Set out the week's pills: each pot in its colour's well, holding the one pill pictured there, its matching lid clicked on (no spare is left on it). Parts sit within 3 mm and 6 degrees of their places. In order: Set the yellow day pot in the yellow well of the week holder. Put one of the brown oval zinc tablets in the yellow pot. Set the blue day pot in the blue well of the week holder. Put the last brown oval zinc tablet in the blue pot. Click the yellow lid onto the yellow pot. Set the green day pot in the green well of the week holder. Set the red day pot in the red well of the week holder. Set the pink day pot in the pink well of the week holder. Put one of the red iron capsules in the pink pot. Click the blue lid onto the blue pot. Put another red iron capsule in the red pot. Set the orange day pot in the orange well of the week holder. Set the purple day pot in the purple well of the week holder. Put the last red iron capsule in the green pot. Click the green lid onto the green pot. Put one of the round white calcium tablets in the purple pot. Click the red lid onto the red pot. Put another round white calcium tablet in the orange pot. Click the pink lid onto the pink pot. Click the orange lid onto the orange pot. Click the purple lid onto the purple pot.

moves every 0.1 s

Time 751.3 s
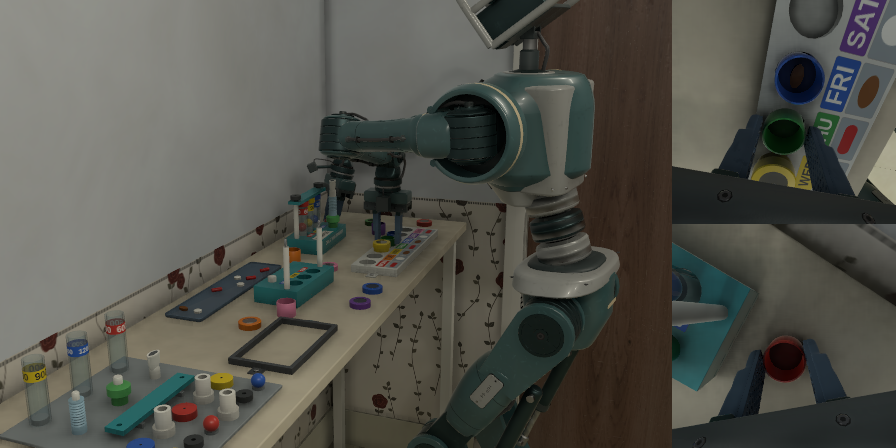C515 R497634758477597490462501592037e579560745 L533631705501600501592499461046e503555639

hold
hold
hold
R501492500 L500493500
R503483498 L499484497e496487497
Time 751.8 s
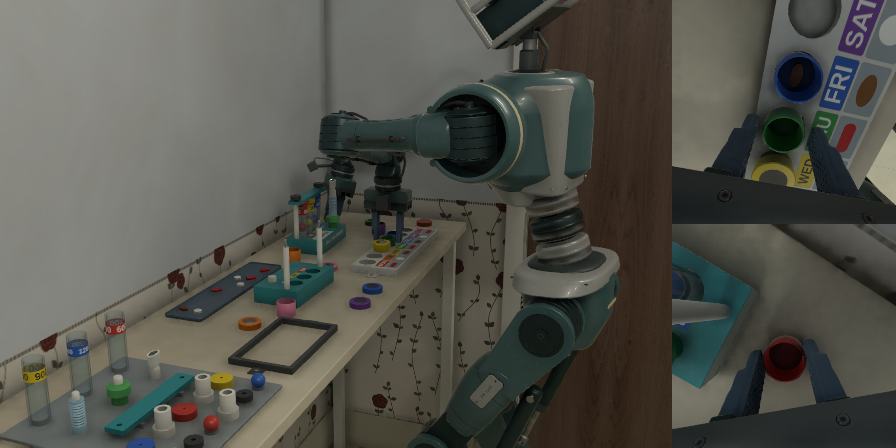C515 R497632758478597490462501592037e579559745 L533630705501600501592499461048e503555639

R512472490500499500500 L495476487
R523468479500496500500 L491474474501500500500
R530470465500491500500 L485477459502500500500
R531478451500487500500e528479516 L481482448503500499512
